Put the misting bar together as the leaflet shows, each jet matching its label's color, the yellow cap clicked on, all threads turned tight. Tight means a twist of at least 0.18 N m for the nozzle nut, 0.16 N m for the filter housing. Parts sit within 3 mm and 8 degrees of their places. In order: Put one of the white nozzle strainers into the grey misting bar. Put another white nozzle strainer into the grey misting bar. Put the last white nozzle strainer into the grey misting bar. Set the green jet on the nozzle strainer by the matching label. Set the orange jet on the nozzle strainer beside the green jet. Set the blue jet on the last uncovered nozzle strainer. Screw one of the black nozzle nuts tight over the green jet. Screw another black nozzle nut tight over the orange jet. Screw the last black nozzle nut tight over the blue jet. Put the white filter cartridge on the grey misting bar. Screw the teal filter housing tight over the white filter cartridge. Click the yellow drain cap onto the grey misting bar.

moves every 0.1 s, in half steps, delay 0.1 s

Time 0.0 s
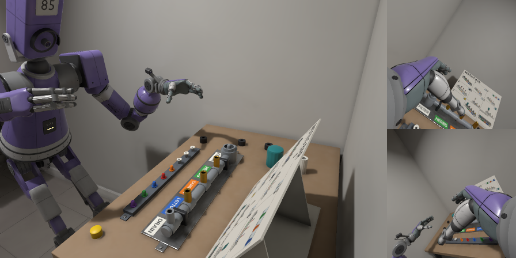C525 R407546402557524578581470450096t515488623i521606624m504606625r487607622e294576364 L484567465520522405404525486096t515512623i521394624m504394625r487393622e410618539

hold
R500494500 L500494500
R498484501e505498503 L500482500e500486497
R498470501499500498500e507490505 L500468500499500498500e497472497
R498456501e509478505 L498456501e497460497
R498446501e510468502 L498446501e505454496
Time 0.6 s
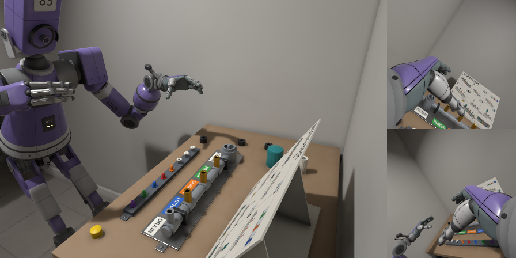C525 R406539402558524578581469450096t515488623i521606624m504606625r487607622e295574364 L484560465520521404404525485096t515512623i521394624m504394625r487393622e411613538

R498444501e510462502 L500444500e505452496
R500450500e505464503 L500450500e499452496
R500454500499500498500e503464507 L498452501499500498500e495454497
R498456501e501464507 L498456501e493456498
R498458501e501464507 L500458500e493456498
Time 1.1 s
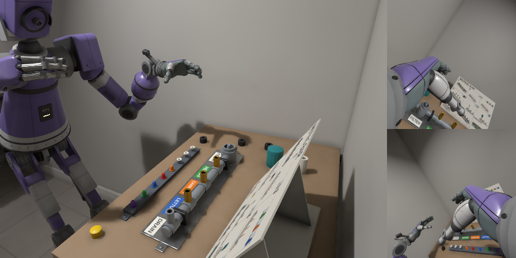C525 R406525402558524578581468450096t515488623i521606624m504606625r487607622e297564365 L484545465520520404405526485096t515512623i521394624m504394625r487393622e411600537

R500460500e500466510 L500458500e492454496
R500456500e500462510 L500456500e490452498
R500460500e499464511 L500460500e487454497
R500460500e499464514 L498460501e487452497
R500466500e500466516 L500466500e485454497
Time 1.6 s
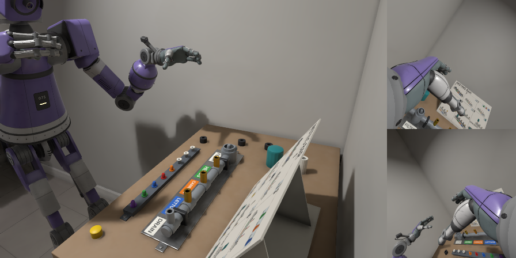C525 R406514403558524578581468450096t515488623i521606624m504606625r487607622e297554368 L484534466520520404405526485096t515512623i521394624m504394625r487393622e408587536

R503472497501500502500e500470518 L502474499501500502500e482456497
R505488496503500503500e500480518 L503494497503500503500e480466498
R505504496 L503508497e486486499
R503508497 L503510497503500503500
R502502499
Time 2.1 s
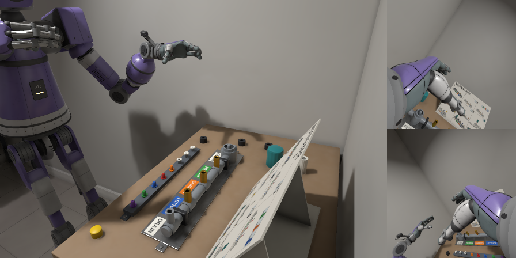C525 R407512402557524579581470450096t515488623i521606624m504606625r487607622e297550372 L484533465520522405404524486096t515512623i521394624m504394625r487393622e404580536

hold
hold
hold
B506499501
B516497503
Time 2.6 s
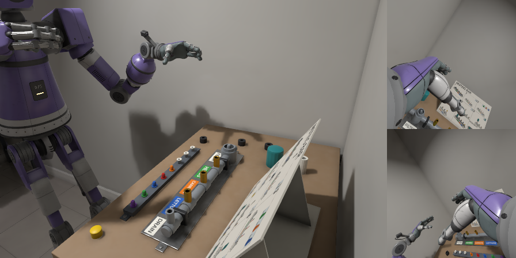C525 R407511402557524578581469450096t515488623i521606624m504606625r487607622e298550371 L484532465520522405404525486096t515512623i521394624m504394625r487393622e405580535

R505500496501500502500 L503500497 B527494505
B537492507
B547490508
B555488509
R505502496500500500500 B559487510
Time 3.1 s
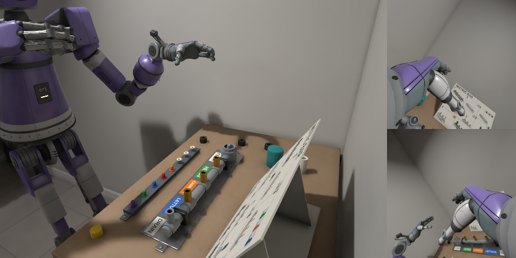C525 R424511388555524580582470452096t515488623i521606624m504606625r487607622e316550354 L500532453522522405405525483096t515512623i521394624m504394625r487393622e419580522

B562487511
B566486512
B565486512
B562487512
B557488510
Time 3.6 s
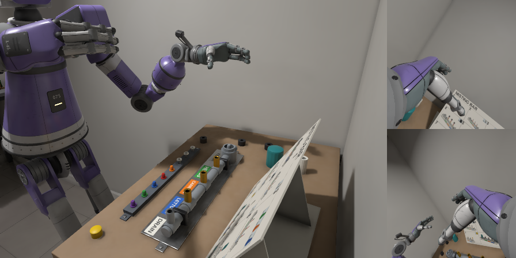C525 R454512366552524582584470456096t515488623i521606624m504606625r487607622e346550328 L527532435526522406405524479096t515512623i521394624m504394625r487393622e442580500

B550490509
B543491508
B534493506
B524495504
B512497502
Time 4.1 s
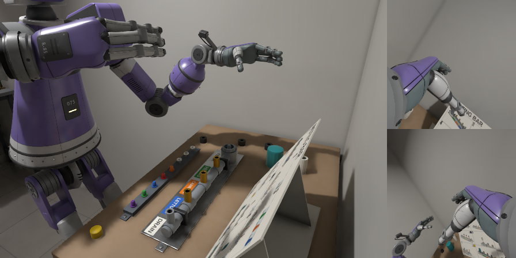C525 R473512353549524584586470458096t515488623i521606624m504606625r487607622e366550313 L544532424529523407406524477096t515512623i521394624m504394625r487393622e457580488

hold
hold
hold
hold
hold
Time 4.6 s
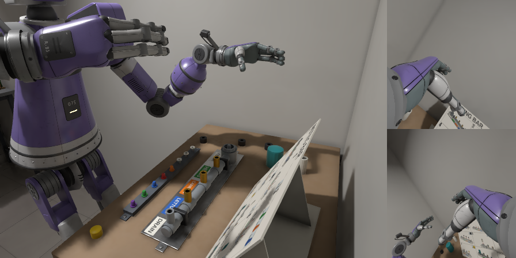C525 R472511354549524584586470458096t515488623i521606624m504606625r487607622e366550313 L543532424529522407406525476096t515512623i521394624m504394625r487393622e457580487

hold
hold
hold
Li499500500m500507500r500502500
Li497500500m500533494r500520501
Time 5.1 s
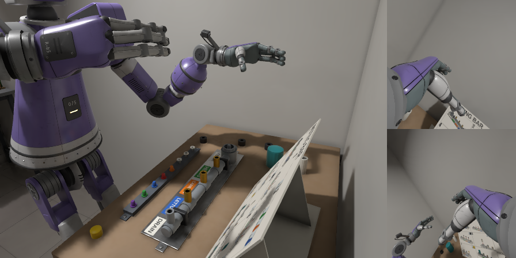C525 R473511354549524584586470458096t515488623i521606624m504606625r487607622e367550313 L543532424529522407406524476096t515512623i521394624m504395625r487394622e457580487

L500500500i495500500m501555473r501551487
Li495500500m502551457r502562458
Lm502528461r502542447
Lm501509478r502516462
Lm500503492
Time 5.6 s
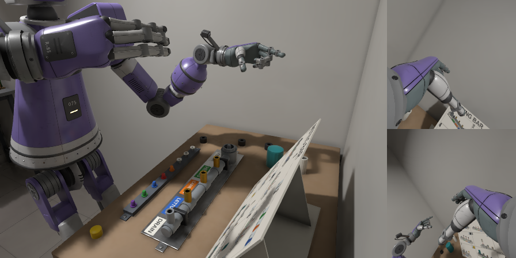C525 R473511354549524584586470458096t515488623i521606624m504606625r487607622e367550313 L543532424529522407406524476072t515512623i515395624m506456580r490460572e457580487

Lm500500494r500500494
hold
Lt500499500i500504501
L491508508504500502500t500494502i500512502
L477518519509498505500t500488501i500517501
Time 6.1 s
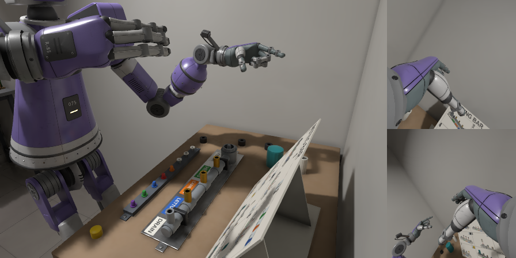C525 R473511353549524584586470458096t515488623i521606624m504606625r487607622e367550313 L543533425529523407406524477068t515511623i515400625m506456574r490460566e457580488

L461530534513498507500t500485501i500514501
L450540546516498507500i500511500
L440548554516498507500t500490500i500512500
L439554558515498509500t500488500i500511500
L438558560516498510500t500489500i500511500
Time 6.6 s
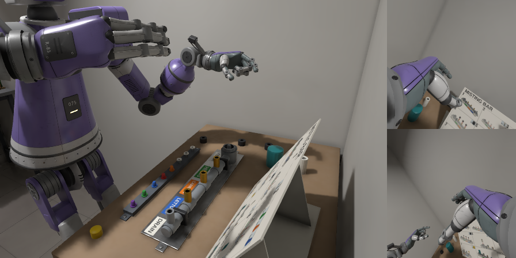C525 R473511354549524584586470458096t515488623i521606624m504606625r487607622e367550313 L529544437529538412405521477037t515491625i515422626m506456574r490460566e441582500

L436558560516498510500t500490500i500505500
L437558559515500509500t500491500i500504500
L440560559515500509500t500495499i501509498
L441562558516498510500t500501500i500501500
L442564555516498510500t500498500i499500500
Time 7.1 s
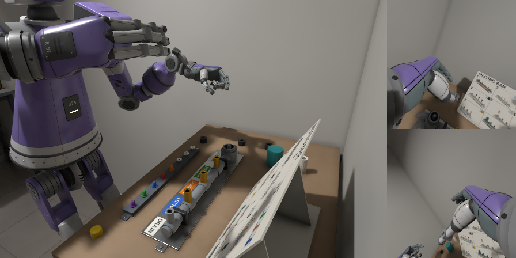C525 R473511354549524584586470458096t515488623i521606624m504606625r487607622e367550313 L513561454527552419404516478021t515480624i516432625m506456574r490460566e416579511

L442566555516498510500t501486498i501511498m500500499r500500499
L445566553513498510500t500499500i500499500
L445570550513498510500t500501500m500500501r501500500
L447572549516498510500m500500501r500500501
L449576544516498510500
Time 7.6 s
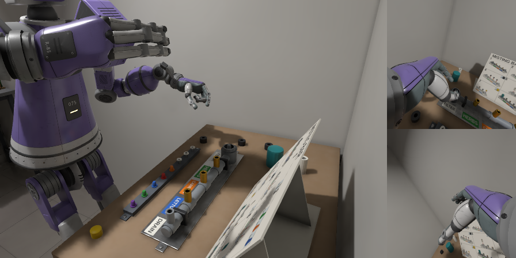C525 R473511354549524584586470458096t515488623i521606624m504606625r487607622e367550313 L497580468523566428403510478020t515477624i516429625m506456574r490460566e391570514

L449582539514498511500
L454586529514498511500
L462588520514498511500e469480497
L475580505514498511500e485494497
L485566491514498511500e500510490
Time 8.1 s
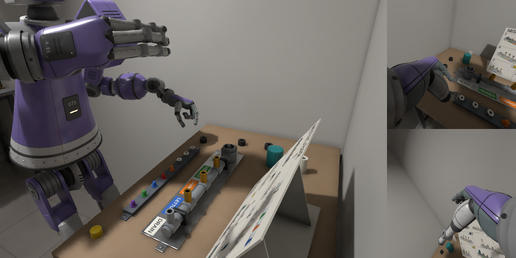C525 R472511354549524584586470458096t515488623i521606624m504606625r487607622e367550313 L486603476518577438403503477020t515478624i516429625m506456574r490460566e380564513

L496548485512498508500e507514489
L500534484511498507500e512514493
L504514489507500505500
L500506497503500503500
hold
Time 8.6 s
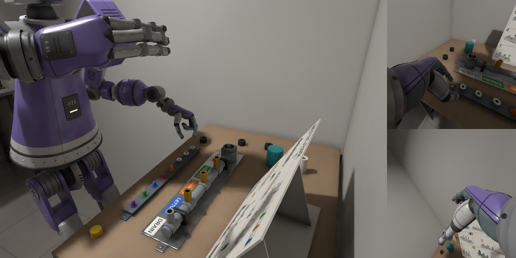C525 R473511354549524584586470458096t515488623i521606624m504606625r487607622e366550313 L485611473514582444403500476020t515478624i516429625m506456574r490460566e382567511

hold
hold
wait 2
L510508487
L519520472
L521528465e523528484
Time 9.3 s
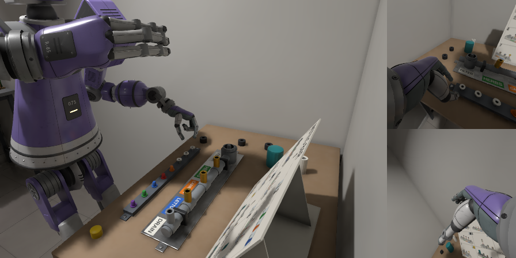C525 R472511354549524584586470458096t515488623i521606624m504606625r487607622e366550313 L487613470514582444403500476020t515478624i516429625m506456574r490460566e384570509

L516528466t500497500i500502500e525518495
L510524474t500495500i500504500
L506518482
L502510490t499496500i499504500
Lt499496500i499504500
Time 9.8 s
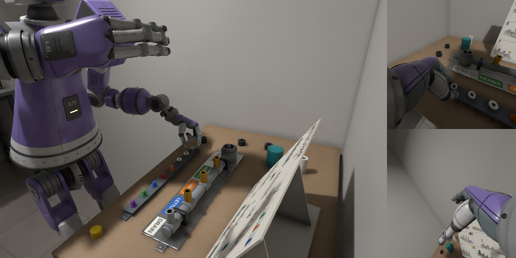C525 R473511354549524584586470458096t515488623i521606624m504606625r487607622e367550313 L490619464514582444403500476013t515473624i516432625m506456574r490460566e387574506

Lt500496500i500505500
Lt500496500i500505500
Lt500496500i500505500
Lt500496500i500505500
Lt500498499i500503499
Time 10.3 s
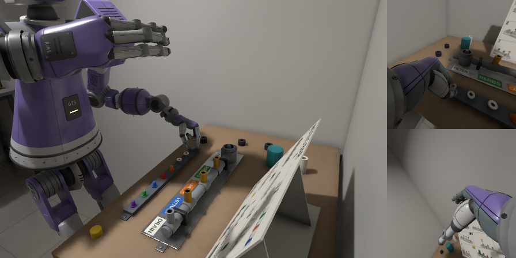C525 R473511354549524584586470458096t515488623i521606624m504606625r487607622e367550313 L490618464514582444403500476006t515468625i515438626m506456574r490460566e387574506

Lt501495498i501506498m500500498r500500498
L500498500m500500497r500500497
L500480500500498500500t501493498i501506498m500500497e500494510
L502460496500496500500m500500497r500500497e502490519
L510444481500494500500m500500497r500500497e512508498
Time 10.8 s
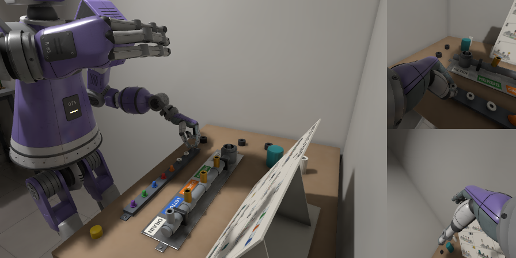C525 R473511354549524584586470458096t515488623i521606624m504606625r487607622e367550313 L490614464515582444403500474006t515468624i516439625m506456571r490460563e388573508

L521434462500492500500i501506499m500500497e527530473
L530438439500490500500m500500497r500499498e551540471
L539450424500490500500e570550459
L544464415500492500500e583552450
L546476414500492500500m500500499r500499499e587546445
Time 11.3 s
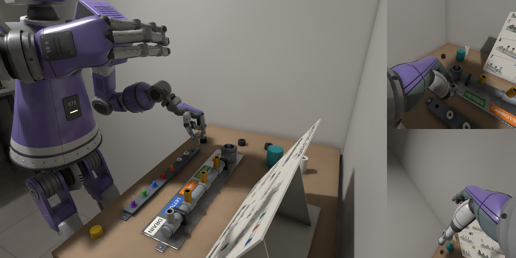C525 R473511354549524584586470458096t515488623i521606624m504606625r487607622e367550312 L499600447519582446406500467006t515468624i516439626m506456567r490459560e402584498

L544484415500492500500e588534449
L543490416500490500500e582528446
L536496430500490500500e566518451
L529502443500492500500e555510466
L520504461500494500500e536504478
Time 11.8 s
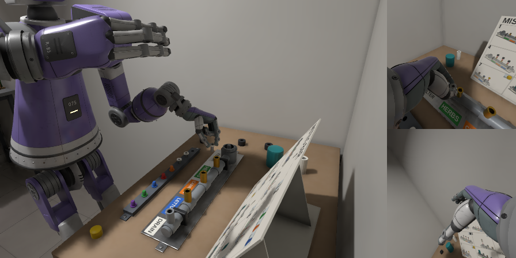C525 R473511353549524584586470458096t515488623i521606624m504606625r487607622e367550313 L509598427524582448409500458006t515468624i516439626m506456567r490458559e421591486

L512506477500494500500e518504480
L505504491
hold
L500500500
L500500500
hold
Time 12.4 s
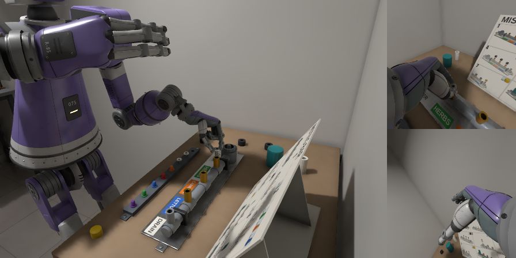C525 R473511354549524584586470458096t515488623i521606624m504606625r487607622e367550313 L511599424525582449410500456006t515468624i516439626m506456567r490458559e424591483

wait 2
L500502500
L500504500
L500508500
L500510500
L500510500
L500510500
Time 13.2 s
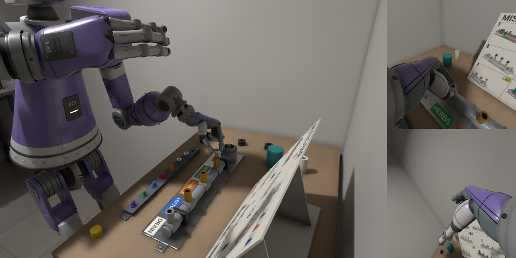C525 R473511354549524584586470458096t515488623i521606624m504606625r487607622e367550313 L511600424525582449410500456006t515468624i516439626m506456567r490458559e423591483

L498512501
L498514501
L500512500
L500512500
L500510500
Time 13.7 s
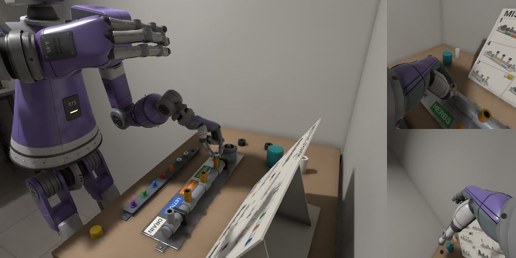C525 R473511354549524584586470458096t515488623i521606624m504606625r487607622e367550313 L511604424525582449410500456006t515468624i516439626m506456567r490458559e421591484

L500510500
L500506500
L500504500
L500502500
L500502500
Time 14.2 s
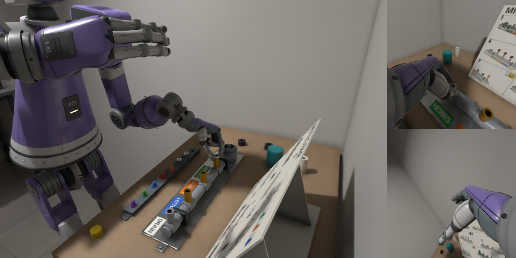C525 R473511354549524584586470458096t515488623i521606624m504606625r487607622e367550313 L511605424525582449410500456006t515468624i516439626m506456567r490458559e421591484

hold
Lt501495499
hold
Lt500497500i500503499
L500500500500502500500t500499500i500499500
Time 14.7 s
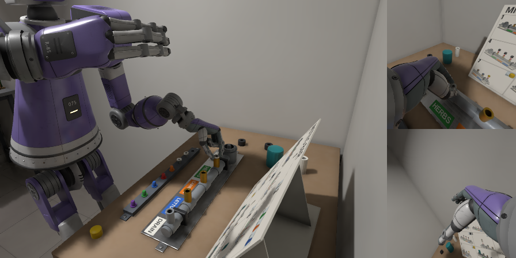C525 R473511354549524584586470458096t515488623i521606624m504606625r487607622e367550313 L511606424525582449410500456006t515468624i516439626m506456567r490458559e421591484

Lt500501500
Lt500502500i500498500
Lt500502500i500498500
Lt500503500i500497500
Lt500508500i499491500m500500502r500501503
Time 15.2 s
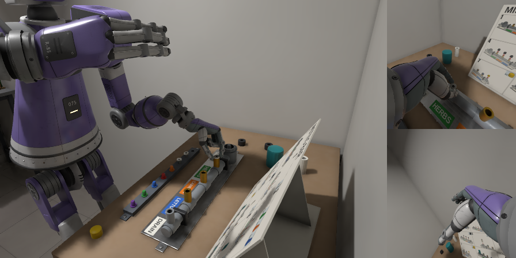C525 R473511354549524584586470458096t515488623i521606624m504606625r487607622e367550313 L511606424525582448410500457010t515471624i516436626m506456567r490458559e421591484

Lt500506500i499493500m500502504r500501505
Lr500501505
Lt500502500m500501504r500501504
L500494500500502500500t500501500
L500478503500504500500
